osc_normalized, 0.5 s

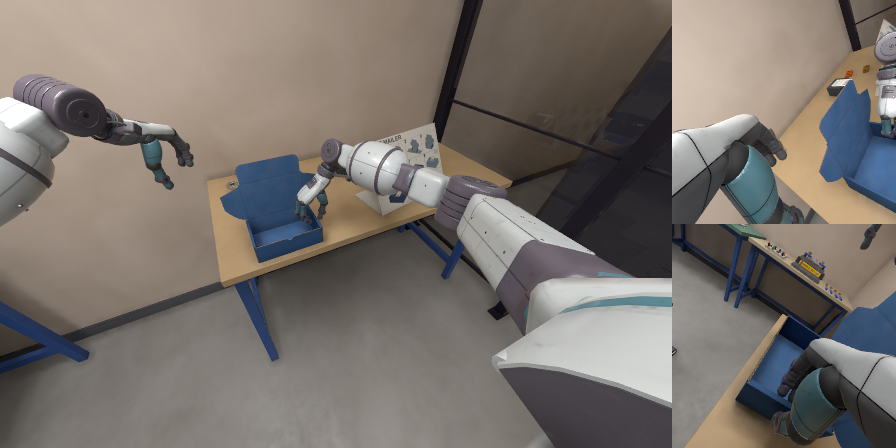R 785 -254 73, 0 -6 -100, 0 100 -6, 24, tips 21 35 153, 29 79 154, 6 79 155. L 829 109 334, 11 -7 -99, -86 49 -13, 75, tips 22 -10 153, 30 -105 155, 6 -106 154. Base. Head -25 42. Camera 120 -35 664, 67 -31 -67, -42 -91 0

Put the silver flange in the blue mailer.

[-0.143, 0.142, 0.564, 0.010, 0.004, -0.102, 0.26, 0.000, -0.044, 0.001, 0.002, 0.048, 0.001, 0.003, 0.049, 0.002, 0.000, 0.000, 0.000, 0.000, 0.000, 0.000, -0.26, 0.000, 0.000, 0.000, 0.000, 0.000, 0.000, 0.000, 0.000, 0.000, 0.000, 0.000, 0.000, 0.000, 0.000]
